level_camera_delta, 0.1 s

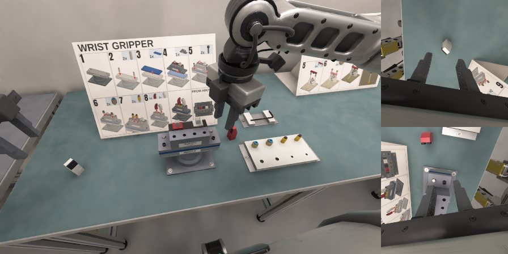R 82 279 263, -1 100 0, 52 0 -86, 33. L -351 275 189, 0 100 0, -15 0 99, 46. Base. Head -13 50. Camera 1309, 0 76 65, 100 0 0

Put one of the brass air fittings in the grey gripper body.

R555525510500469499500 L500501500500500500500 B500500500
